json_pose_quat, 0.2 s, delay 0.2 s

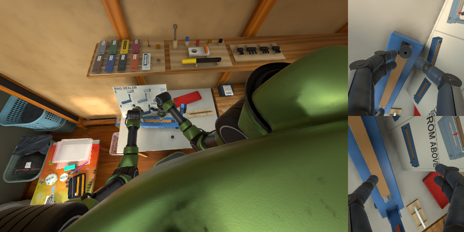R 493 -134 156, 39 -12 -91, 74 -55 39, 102, tips 0 -60 145, 12 59 146, -12 59 146. L 534 37 118, 2 -2 -100, 98 -22 3, 32, tips 0 25 145, 12 -24 146, -12 -24 147. Base. Head -27 66. Camera 87 -28 997, 36 -19 -91, -46 -89 0
{"right": {"position": [0.493, -0.134, 0.156], "rotation": [0.146, 0.867, 0.453, 0.149], "gripper": 0.102, "thumb": [0.000, -0.060, 0.145], "index": [0.012, 0.059, 0.146], "middle": [-0.012, 0.059, 0.146]}, "left": {"position": [0.534, 0.037, 0.118], "rotation": [0.015, 0.781, 0.625, 0.004], "gripper": 0.032, "thumb": [0.000, 0.025, 0.145], "index": [0.012, -0.024, 0.146], "middle": [-0.012, -0.024, 0.147]}, "base": [0.000, 0.000, 0.000], "head": [-0.477, 1.152]}

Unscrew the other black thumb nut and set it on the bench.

{"right": {"position": [0.447, -0.109, 0.096], "rotation": [0.051, 0.855, 0.507, 0.091]}, "left": {"position": [0.538, 0.041, 0.115], "rotation": [0.001, 0.777, 0.629, 0.001], "thumb": [0.000, 0.024, 0.145], "index": [0.012, -0.023, 0.146]}}
